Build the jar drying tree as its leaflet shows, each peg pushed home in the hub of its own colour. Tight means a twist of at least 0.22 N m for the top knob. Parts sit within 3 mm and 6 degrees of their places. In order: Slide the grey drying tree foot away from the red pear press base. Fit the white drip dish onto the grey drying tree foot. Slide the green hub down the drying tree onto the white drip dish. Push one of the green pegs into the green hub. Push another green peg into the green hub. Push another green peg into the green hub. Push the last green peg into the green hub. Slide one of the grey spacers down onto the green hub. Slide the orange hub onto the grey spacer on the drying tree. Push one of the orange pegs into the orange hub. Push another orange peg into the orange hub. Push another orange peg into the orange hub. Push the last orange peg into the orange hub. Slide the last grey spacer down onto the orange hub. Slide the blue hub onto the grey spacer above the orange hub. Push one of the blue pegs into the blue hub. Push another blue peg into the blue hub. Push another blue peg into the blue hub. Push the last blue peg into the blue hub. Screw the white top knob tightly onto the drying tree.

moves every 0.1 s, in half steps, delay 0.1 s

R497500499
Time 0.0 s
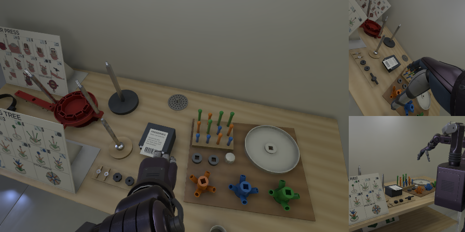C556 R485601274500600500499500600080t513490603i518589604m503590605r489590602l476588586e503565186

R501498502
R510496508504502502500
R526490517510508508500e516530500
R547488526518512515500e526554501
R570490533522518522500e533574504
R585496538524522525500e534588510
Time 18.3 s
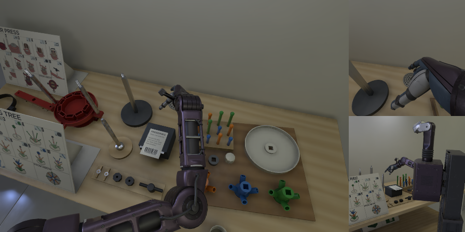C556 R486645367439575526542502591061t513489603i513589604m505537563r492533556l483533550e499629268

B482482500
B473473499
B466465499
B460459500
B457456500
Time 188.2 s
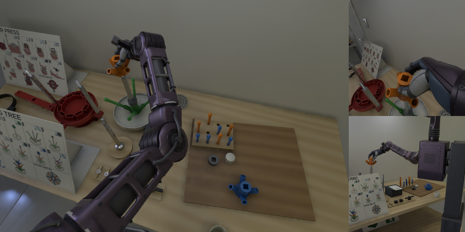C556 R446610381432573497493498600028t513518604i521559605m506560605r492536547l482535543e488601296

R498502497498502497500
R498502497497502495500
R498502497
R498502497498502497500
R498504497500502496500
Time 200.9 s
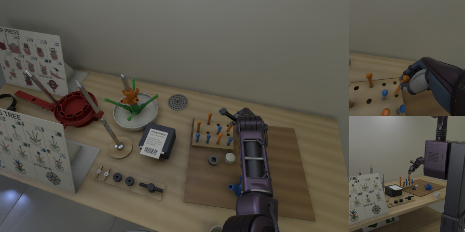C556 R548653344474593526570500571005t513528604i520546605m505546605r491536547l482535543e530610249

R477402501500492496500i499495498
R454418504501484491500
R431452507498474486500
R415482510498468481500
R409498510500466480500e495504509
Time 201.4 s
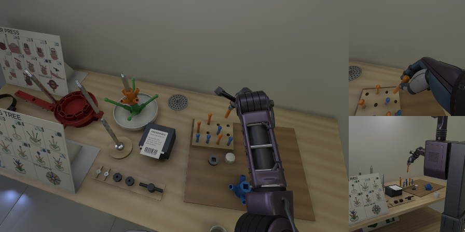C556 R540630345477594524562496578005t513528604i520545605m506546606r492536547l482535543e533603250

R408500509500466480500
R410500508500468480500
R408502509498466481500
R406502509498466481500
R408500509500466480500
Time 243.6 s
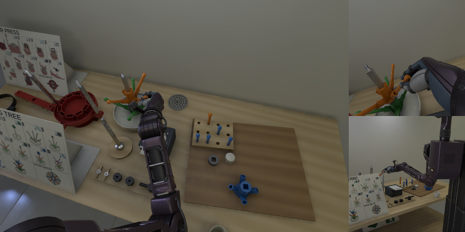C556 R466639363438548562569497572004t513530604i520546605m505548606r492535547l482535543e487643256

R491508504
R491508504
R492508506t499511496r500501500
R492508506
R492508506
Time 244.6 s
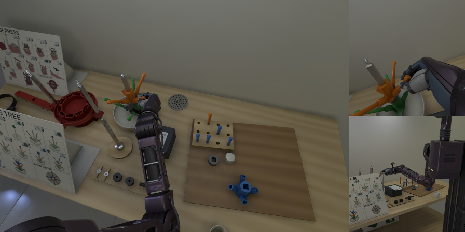C556 R462644366439548563570496571004t513530604i520545605m505548606r492536547l482535543e482645257

R492508506
R491508504
R493506503
R498500501
Ri500497499m499491496
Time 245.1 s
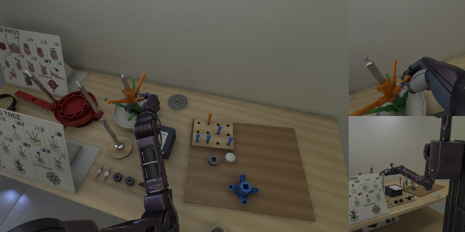C556 R461645367439548563570496571004t513530604i520545605m505548605r492536547l482535543e482645258

R498500501
hold
hold
hold
Rt499507498i499498499m500494497
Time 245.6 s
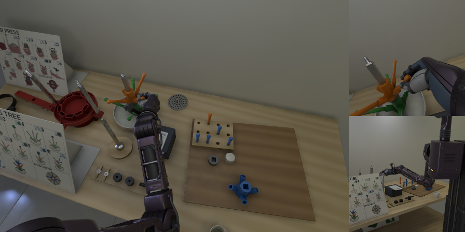C556 R461645367439548563570496571003t513530604i520545605m504548605r492536547l482535543e482645258

R497500499t500502499i500499500m500498499
Rt500499500i500501500m500501500
Rt500497500i500504500m500503500
Rt500495500i501507500m500506500
Rt500494500i500509500m501507500r500499504l500499503
Rt500497500i500506500m501504500r500499503
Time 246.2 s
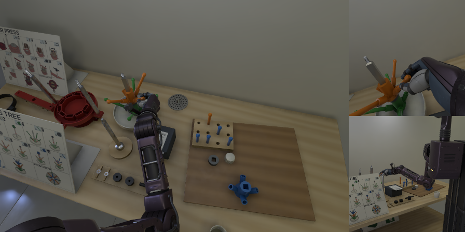C556 R461645367439548563570496571010t513527604i520548605m504551605r492536547l482535543e482645258

Rr500498506l501498505
R501496497t500495500i500506500m500505500
R512482487r500499504l500500502
R530468477497502499500t500497500i500503500m500503500l500500501
R556466473491504493500r500500502l500500502
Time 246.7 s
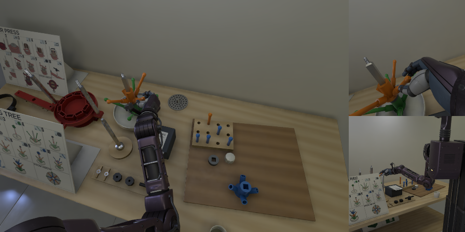C556 R462644366439548563570496571025t513521604i520558605m505558605r492534554l482533548e483645257

R579472476485508489500
R593488485479510485500
R600500491475512482500
R602508495472512479500
R602508495472514479500e555450514
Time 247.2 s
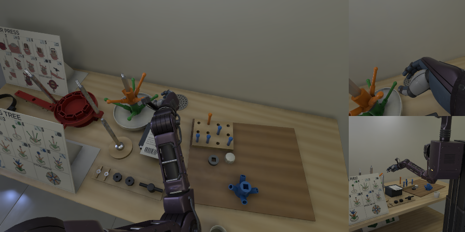C556 R483639361448562559575499567026t513520604i520558605m505559605r492534556l482533550e497637256

R600510496473514481500
R600512496472514479500
R595524495473512481500
R590536498475512480500
R584546498475512482500
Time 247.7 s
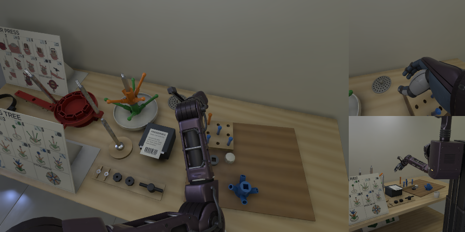C556 R510644359467583545581501558026t513520604i520558605m505559605r492534556l482533550e508626260

R575550498479512485500
R558540498484508487500
R540528497489506489500
R518512497
R504504498
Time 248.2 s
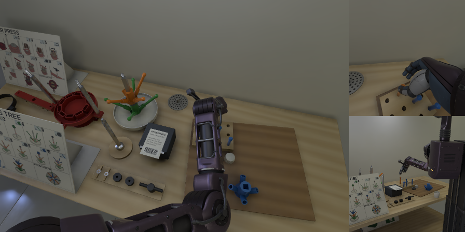C556 R529655358481593532586500551025t513520604i520558605m505559605r492534556l482533550e510621264

hold
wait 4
R496498500
hold
hold
R497502499
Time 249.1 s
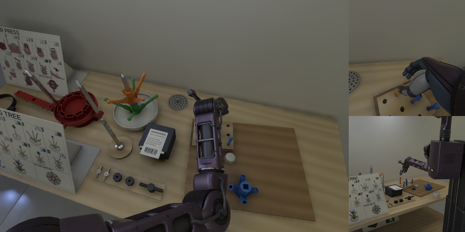C556 R529655358481593532586500551025t513520604i520558605m505559605r492534556l482533550e510621264

R496514500
R496530502
R496544502
R497550499e491510504
R497542497
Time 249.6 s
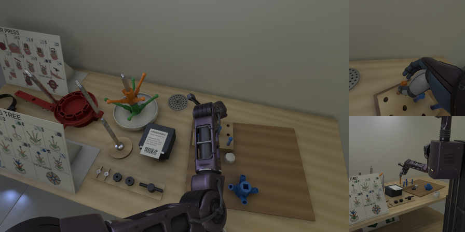C556 R528662359481593532586500551025t513520604i520558605m505559605r492534556l482533550e508623264

R497528499
R497514499
hold
hold
Rt500505500i500496500m500495499
Rm500495499
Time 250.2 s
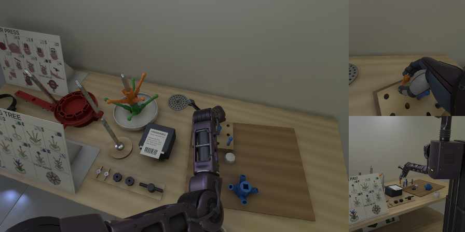C556 R528668359481593532586500551026t513520604i520558605m505559605r492534556l482533550e507625264

Rm500495500
Rt500504500i500496500m500496500
Rt500503500m500496500
Rt500504500i500496500m500495500
Rt499504500i500496500m500496500
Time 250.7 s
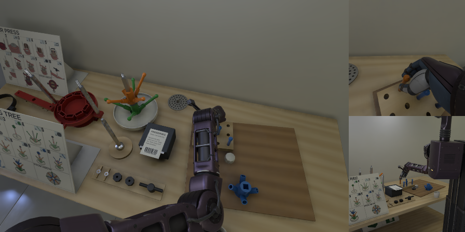C556 R528668359481593532586500551013t513527604i520552605m505552605r492534556l482533550e507625264

Rt499504500i500496500m500496500
Rt500499500i500496500m501500500
Rt500499500i500496500
Ri500496501
Ri499495500
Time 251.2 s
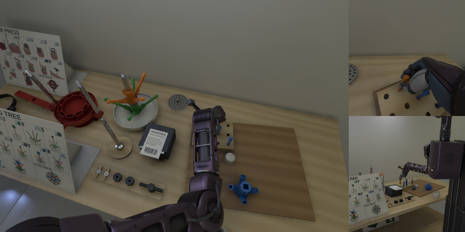C556 R528668359481593532586500551008t513528605i520547605m506550605r492534556l482533550e507625264

Rt500503499i499499499m499499499
Rt500508498i499498498m499497499r500500499l500500499
Ri499500499r500500497l500500498
Rm500497499
Rt501506498i499498499m500496498l501500498
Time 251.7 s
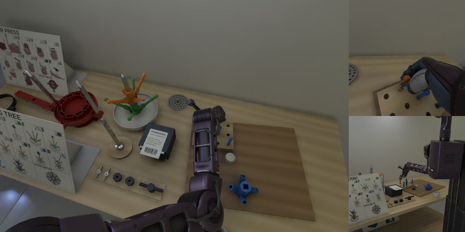C556 R528668359481593532586500551005t513529604i520545605m505549605r492534555l482533549e507625264

Rt501507498i499496499m500495498r500500498l501501498
Rr500500498
Rt500507498i500497499r500500498l500500498
R498486501r500500498l500500498
R498460501499500498500
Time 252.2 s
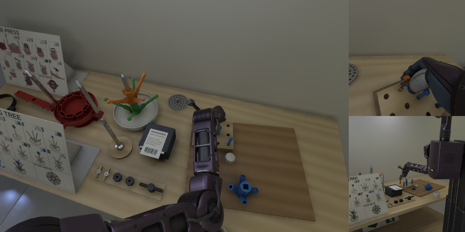C556 R528668359481593532586500551005t513529604i519545605m505549605r492534551l483534546e507625264

R497432510495500493500r500500498l500501498
R496412523489500483500
R497408534482498473500t500509497m500495498r500501498
R497412540480498467500t500508497l500501499e512434566
R496420543479498465500t500507498i499498499e505428571
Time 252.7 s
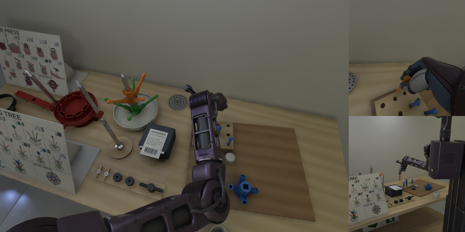C556 R529651362491596526586494551004t513530604i520545605m505549605r492534549l482534544e510617271

R497422545479498465500r499501499e498424574
R496422543477498466500e489422574
R498422542477498464500e487404573
R498424542479498465500e480390573
R496424543479498465500
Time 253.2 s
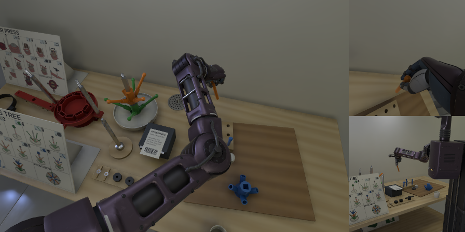C556 R530632373521598507581479555005t513530604i519545605m506549605r491535547l482535543e510597288

R497424540479498465500t500509497m499494497r500501500
R503424538479500465500t500510497i500497499m499493497
R500430532483500470500t500511496
R494444526488500477500
R493468516492498486500r500500499
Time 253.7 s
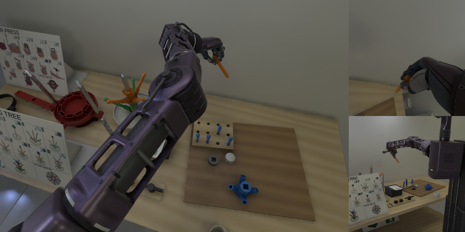C556 R531613383549587490572466561004t513530604i520545605m505549605r491536547l482535543e495568305

R498486505t499506498i499499500m500494497
R499496498
hold
hold
hold
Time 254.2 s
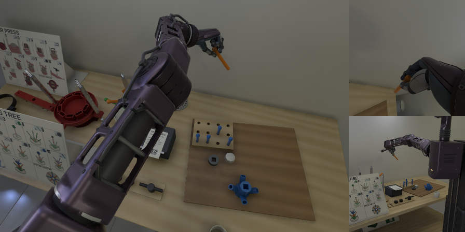C556 R531609386554583488569464563004t513530604i520545605m505549605r491536547l482535543e490566308

hold
R500498494
R501498491
hold
hold
hold
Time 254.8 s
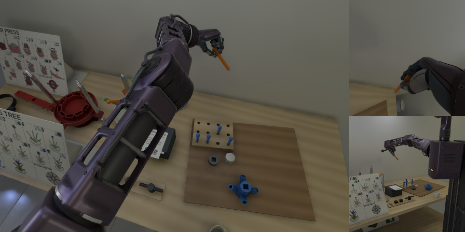C556 R531609385554583488569464563004t512530604i520545605m505549605r491536547l482535543e491566308

hold
B502502499
B507505498
B513510497
B519514495
B524518493
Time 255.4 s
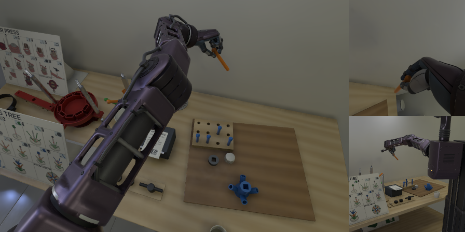C556 R529609385554583488570464562004t512530604i520545605m505549605r491536547l482535543e488566308

B529521492
B533525491
B538529490
B543533488
B546535487
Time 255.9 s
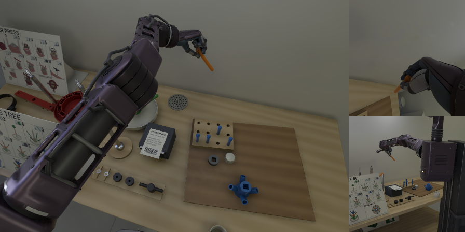C556 R515609385553583486571464560004t512530604i520545605m505549605r491536547l482535543e472566310

B549537486
B553539486
B555540485
B557542484
B559543484
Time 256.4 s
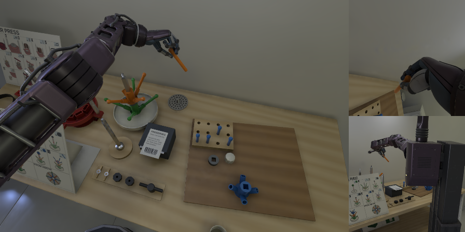C556 R491609387553583483574464556004t512530604i520545605m505549605r491536547l482535543e444566314

B558543484
B559544484
Rt498506499 B559544484
B558543484
B557542484
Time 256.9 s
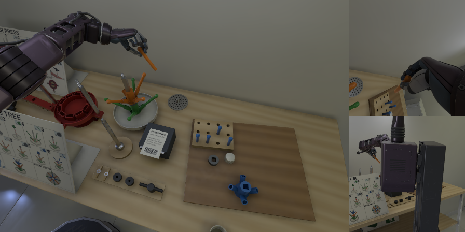C556 R463609391552583480578464552004t512530604i519545605m505549605r491536547l482535543e412566321

B555541485
B554540485
B549537487
B546534488
B543532488
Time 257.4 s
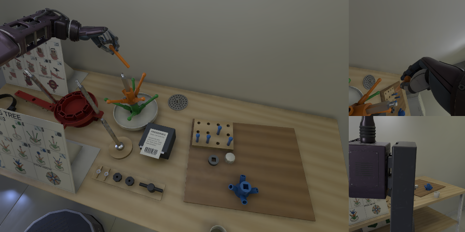C556 R438609396551583477580464547004t511529605i519544605m505549605r491536547l482535543e384566328

Rt500507497 B538529489
B534525491
B530522492
B524518493
B518514495
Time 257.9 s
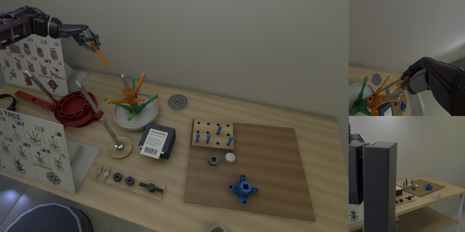C556 R421609400550583475582464544004t512530604i519544605m505549605r491536547l482535543e364566335

B513510496
B507506498
hold
hold
hold
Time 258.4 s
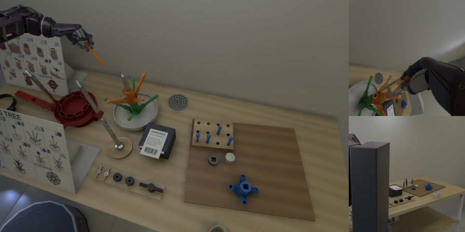C556 R416609401549583475583464543004t512530604i519544605m505549605r491536547l482535543e358566337

hold
hold
hold
hold
hold
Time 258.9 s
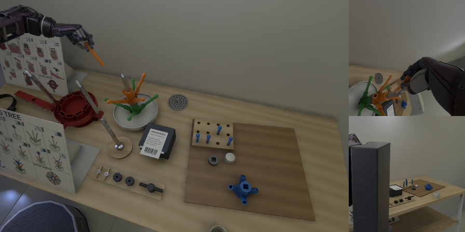C556 R416609401549583475583464543004t512530604i519544605m505549605r491536547l482535543e358566337

R498500497
R498510497e498514501
R496524498e498530501
R498542497e498542501
R498550497e497544502
R498546497e497544502
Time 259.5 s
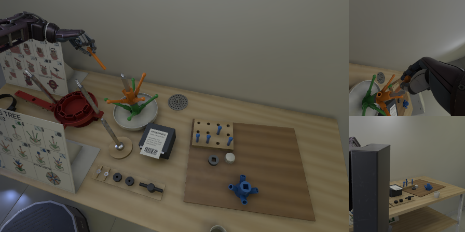C556 R416616401549583475583464543004t512530604i519544605m505549605r491536547l482535543e358571337

R498540497e498544501
R498538497e498542501
R496536495e498540501
R498540497e498542501
R498536497e498540501
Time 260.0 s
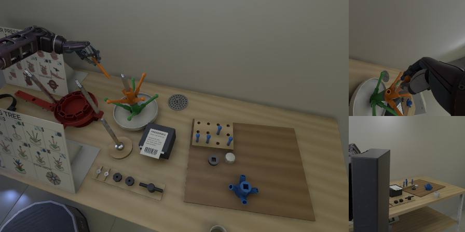C556 R416627401549583475583464543004t512530604i519544605m505549605r491536547l482535543e358581337

R498534497e498540501
R496526498e500540500
R498514497e500526500
hold
hold
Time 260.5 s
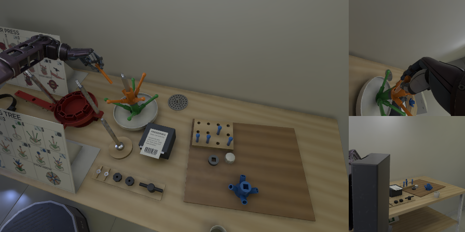C556 R416634401549583475583464543004t512530604i519544605m505549605r491536547l482535543e358591337

hold
hold
R524504495
R547510492500502497500
R549520486
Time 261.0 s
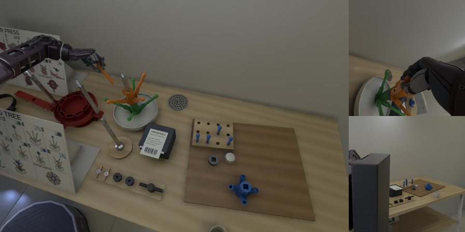C556 R420635401549583475583464543004t512530604i519544605m505549605r491536547l482535543e358591337

R536524481t501508498m500493497
R520516483t501507498m500494497
R507506490
R498498497502500499500
hold
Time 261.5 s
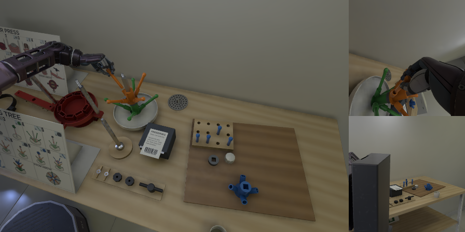C556 R427639398550583474583463542004t512529604i519544605m505549605r491536547l482535543e357595339

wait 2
R498500494
R500504493500502500500
R501508492498504501500
R504508492
R504506492
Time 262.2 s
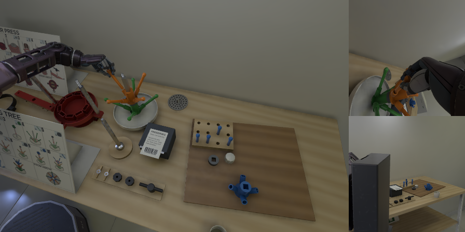C556 R427640398550583474583463541004t512529604i519544605m505549605r491536547l482535543e356596339

R503506490
R502506489
R502506489
R503506490
R503506490
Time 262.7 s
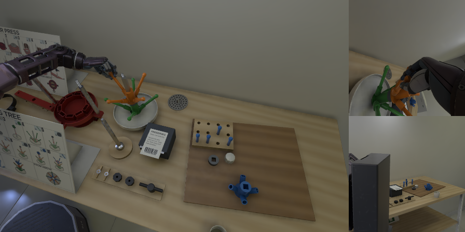C556 R429642397549583473584464541004t512529604i519544605m505549605r491536547l482535543e356597339

R503506490e495500504
R503506490e492498506
R501506492e492498503
R501506492e492500503
R503506490e494502505
